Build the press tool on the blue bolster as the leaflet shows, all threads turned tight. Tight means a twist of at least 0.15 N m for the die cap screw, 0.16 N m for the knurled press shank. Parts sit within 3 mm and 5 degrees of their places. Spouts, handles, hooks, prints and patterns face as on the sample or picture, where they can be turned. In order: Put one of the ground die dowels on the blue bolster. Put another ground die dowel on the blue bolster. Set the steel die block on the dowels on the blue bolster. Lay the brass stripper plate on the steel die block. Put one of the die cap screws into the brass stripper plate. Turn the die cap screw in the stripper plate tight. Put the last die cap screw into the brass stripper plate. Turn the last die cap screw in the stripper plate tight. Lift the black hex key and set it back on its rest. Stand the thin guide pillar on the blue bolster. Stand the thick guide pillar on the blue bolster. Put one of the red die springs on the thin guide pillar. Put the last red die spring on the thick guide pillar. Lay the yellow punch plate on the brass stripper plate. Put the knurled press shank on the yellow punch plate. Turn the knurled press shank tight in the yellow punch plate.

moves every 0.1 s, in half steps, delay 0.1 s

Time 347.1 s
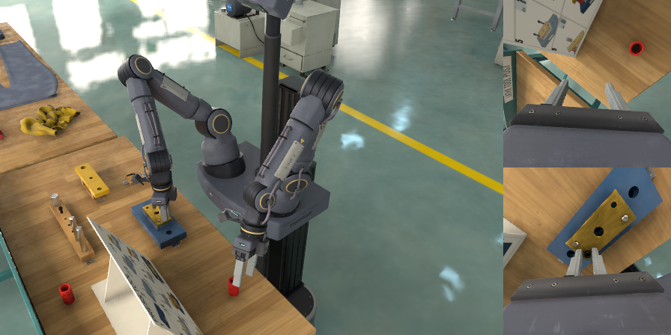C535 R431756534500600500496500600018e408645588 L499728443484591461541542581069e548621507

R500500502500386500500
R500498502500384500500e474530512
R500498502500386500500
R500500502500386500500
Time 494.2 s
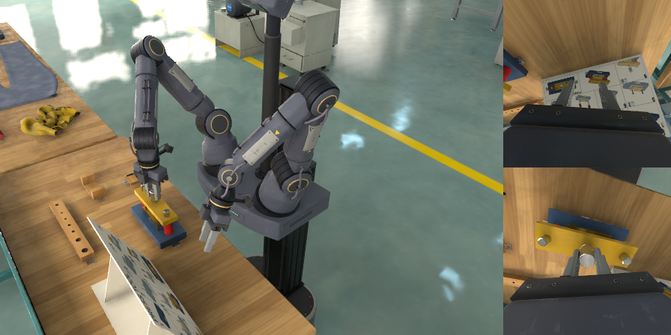C535 R422739541501600500578500437026e417634604 L471728474468591472533483407046e544621505

R500502502500614502500e516490490
R500502502500614502500
R500502502500612502500
R500500502500612502500
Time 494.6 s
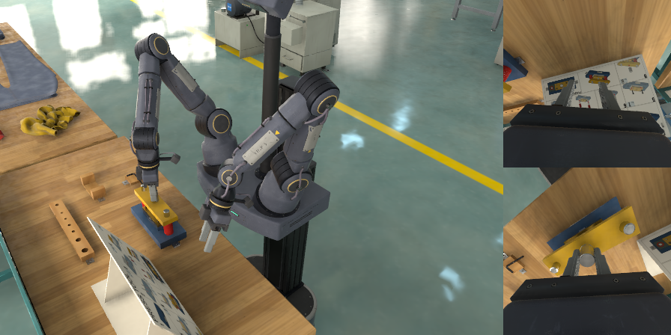C535 R422739541501600500508500400026e421631602 L471728474468591472533483407046e544621505

R500500502500614502500
R500500502500610502500
R500500502500612500500
R500500502500610500500e514492488
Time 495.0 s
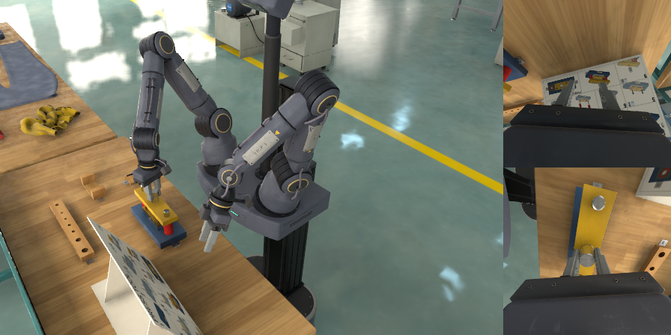C535 R422739541500600500433500425026e426629600 L471728474468591472533483407046e545621505

R500500502500604500510
R500500502500564500509
R500500502500528500500
hold
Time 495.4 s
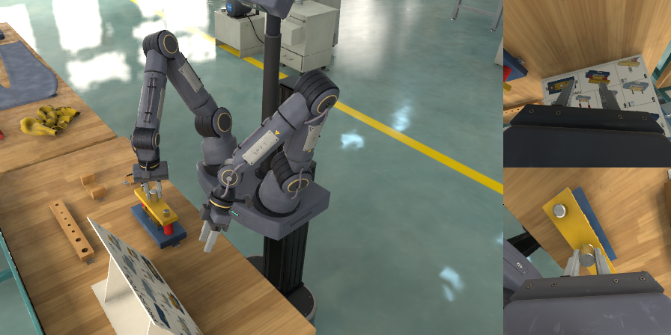C535 R422739541500600499401500483027e429627598 L471728474468591472533483407046e544621505

hold
hold
hold
R502500501500454500500
R502500501500408502500
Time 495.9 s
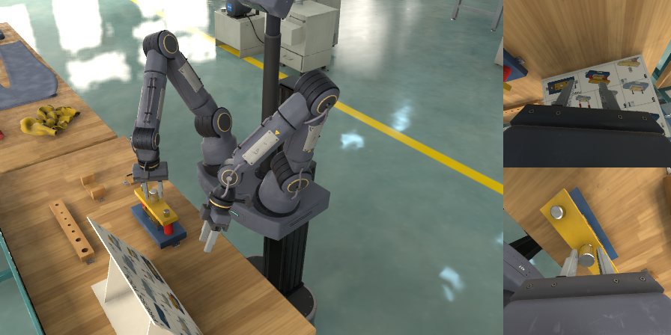C535 R422739541500600499401500485035e429627598 L471728474468591472533483407046e544621505

R500498502500384502500
R500498502500384500500e476514512
R500498502500384500500
R500500502500386500500
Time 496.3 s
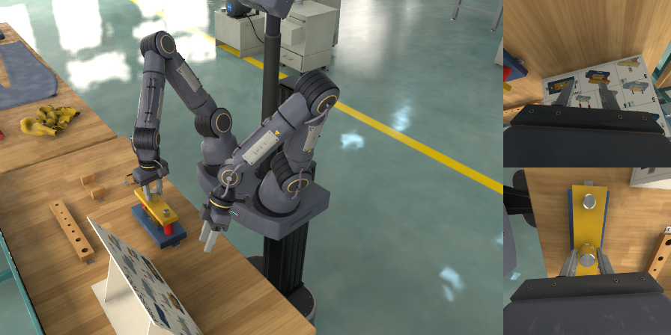C535 R422739541500600500429499430035e426629600 L471728474468591472533483407046e544621505

R502500500500386500500
R502500500502384500500e476516510
R502498501500386500500
R500498502500386500500
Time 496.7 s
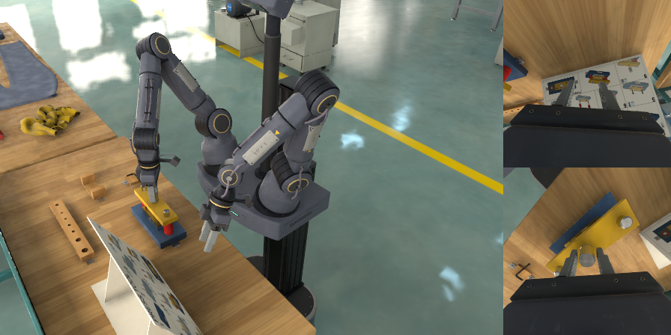C535 R422739541500600500514500401035e422631602 L471728474468591472533483407046e545621505

R500498502500388500500
R502500501500386500500e473518509
R502500501500386500500
R500500502500384500500
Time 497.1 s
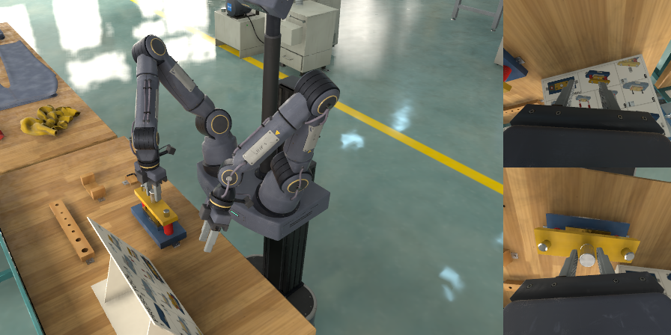C535 R422739541500600500582500442035e417634604 L471728474468591472533483407046e545621505

R500500500500384500500
R502498501500388500500e474524511
R502498501500384500500
R500500502500386500500
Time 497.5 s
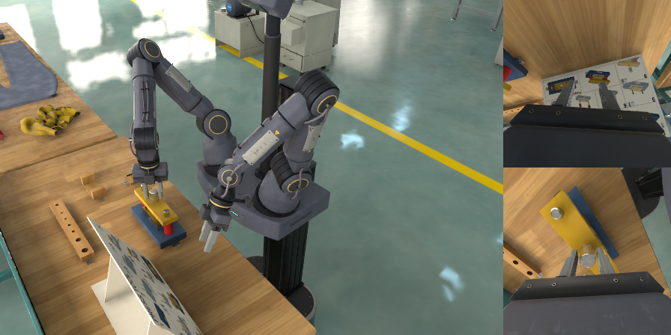C535 R422739541500600500598500522035e412639606 L471728474468591472533483407046e545621505

R500500500498386500500
R502498500498386500500e474528511
R502498501500386502500
R502500501500386502500
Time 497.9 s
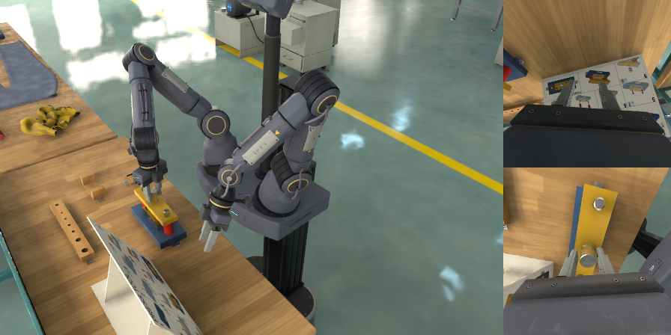C535 R422739541500600500549500587035e407644609 L471728474468591472533483407046e545621505

R502500501500384500500e471534509
R500500502500384500500
R500500502500386500500
R502498501500386500500e475538506
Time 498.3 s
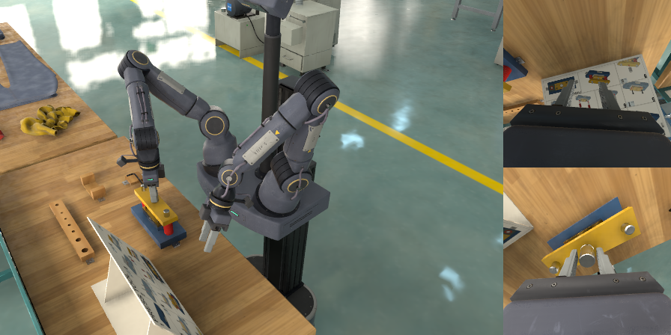C535 R422739541500600500470500595035e401650610 L471728474468591472533483407046e545621505

R502498501500388500500
R500500502500388500500
R500500502500386500500e478538503
R502498501500394500500
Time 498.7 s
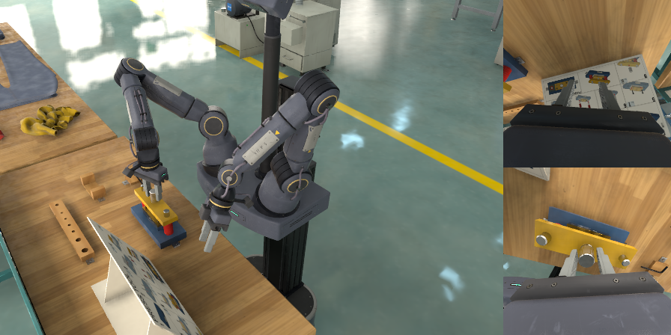C535 R422739541500600500409500542035e397658611 L471728474468591472533483407046e545621505

R502498500500432500500
R502498500500474500500
hold
R502500501500500500465
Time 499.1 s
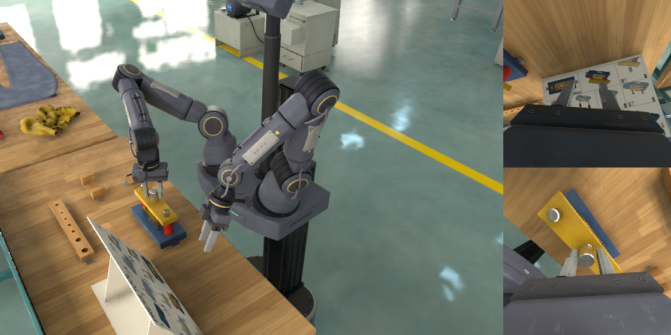C535 R422739541500600500400500493035e394663612 L471728474468591472533483407046e545621505

hold
hold
hold
hold
